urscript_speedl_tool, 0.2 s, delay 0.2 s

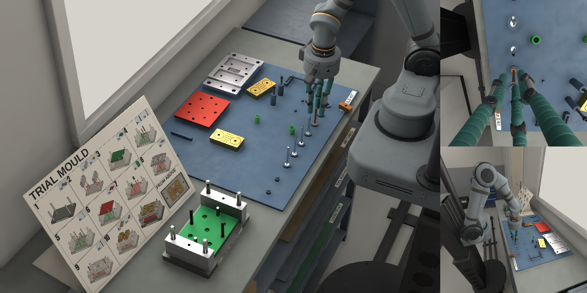R 274 1260 1557, 0 100 -1, -97 0 -24, 23. Base. Camera 1331, 0 67 74, 100 1 0

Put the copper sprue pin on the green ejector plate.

speedl(in_tool([0.001, -0.001, 0.005, 0.00, 0.00, 0.00]), a=5)
rq_move(208)
set_base([0.000, 0.000, 0.00])
